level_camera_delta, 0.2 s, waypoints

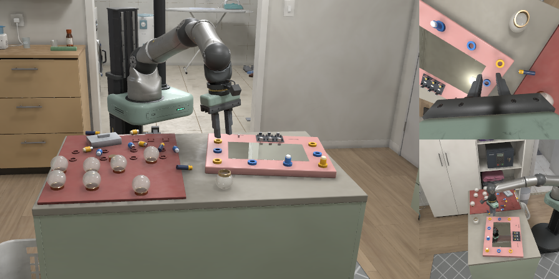R 51 453 1264, 11 99 0, -82 9 -56, 30. Base. Camera 563, 1 35 94, 100 -3 0

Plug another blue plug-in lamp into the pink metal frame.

R410500540536508518500 B500500500
